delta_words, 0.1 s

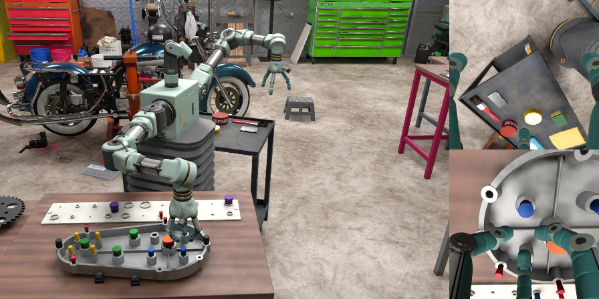R -121 821 1078, 0 100 0, -89 0 46, 31, tips 0 -24 146, 20 12 146, -19 11 146. L 275 609 2082, 0 100 0, -33 0 -94, 142, tips 0 82 147, 71 -41 147, -71 -41 147. Base. Camera 1909, 1 42 91, 100 -1 0

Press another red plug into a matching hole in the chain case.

R left 1 up 1 away 63 ccw 3 open 2t500499500i501501500m499501500 L away 1 tipaway 0 B500500500
